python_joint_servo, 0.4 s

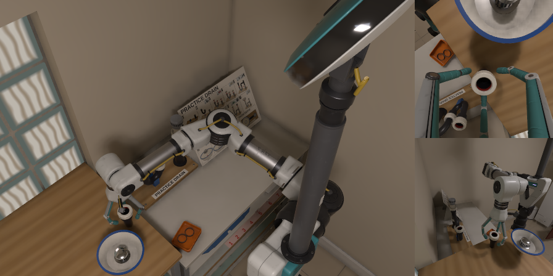R joints 106 -2 -98 82 103 -84 52, 566 179 216, 0 0 -100, 87 50 0, 70, tips 0 -41 199, 36 21 200, -35 21 200. Torso joints 313. Base. Camera -142 495 1522, 44 -46 -77, -72 -69 0
arm.servo_j([1.855, -0.036, -1.710, 1.424, 1.802, -1.465, 0.908])
arm.gripper.move(0.070)
arm.move_thumb(0.000, -0.041, 0.199)
arm.move_index(0.036, 0.021, 0.200)
arm.move_middle(-0.035, 0.021, 0.200)
torso.move(0.313)
base.move(0.000, 0.000, 0.000)

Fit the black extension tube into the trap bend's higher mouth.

arm.servo_j([1.869, -0.039, -1.727, 1.424, 1.819, -1.450, 0.905])
arm.gripper.move(0.066)
arm.move_thumb(0.000, -0.038, 0.199)
arm.move_index(0.033, 0.019, 0.200)
arm.move_middle(-0.032, 0.019, 0.200)
